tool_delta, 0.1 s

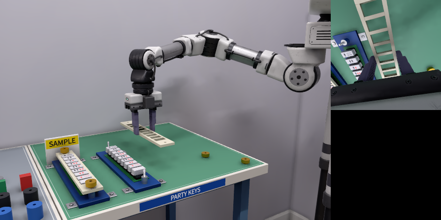R -70 284 965, 1 100 -1, 85 0 52, 47. Base. Camera 1186, 0 22 98, 100 1 0

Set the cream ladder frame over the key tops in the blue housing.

R464451501500500500492 B500500500
